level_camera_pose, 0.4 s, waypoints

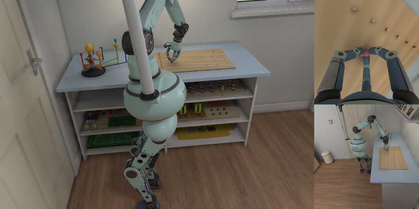R 72 715 1702, -26 96 11, 0 -11 99, 15, tips 0 -16 146, 14 8 146, -13 7 146. Base. Camera 1536, -3 54 84, 100 5 0
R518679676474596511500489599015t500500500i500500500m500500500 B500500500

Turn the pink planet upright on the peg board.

R519679675449583522504478597000t500507497i490494494m512494494
